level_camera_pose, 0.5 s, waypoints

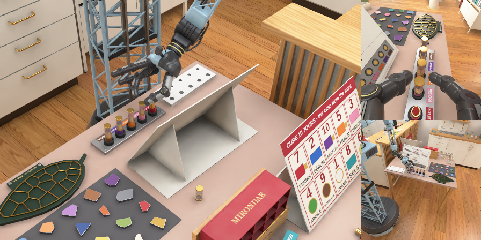R -103 1017 1222, -55 51 -67, -78 -3 62, 28, tips 0 -27 176, 30 123 159, 0 25 178, -30 123 158. Base. Camera 1982, 1 68 74, 100 -2 0
R474754555445551433422497562028t500500500i500500500m500500500r500500500 B500500500

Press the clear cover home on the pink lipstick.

R468754559445551433422497562028i500502498r500502498
